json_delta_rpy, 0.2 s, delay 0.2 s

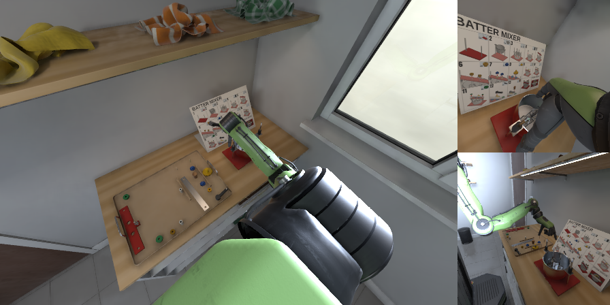R 508 -430 213, 4 -1 -100, 47 -88 3, 72, tips 15 -12 123, 15 106 124, 6 43 75, -10 41 66. Base. Head -41 53. Camera 106 -49 800, 46 -40 -80, -65 -76 0

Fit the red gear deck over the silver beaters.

{"arm": {"position": {"x": -30.5, "y": 9.5, "z": -1.6}, "rotation": {"roll": -1.1, "pitch": 0.1, "yaw": -0.3}, "grip": 0.52, "thumb": {"thumb_x": -0.1, "thumb_y": 4.6, "thumb_z": -0.6}, "index": {"index_x": 0.0, "index_y": -6.2, "index_z": -2.7}}}
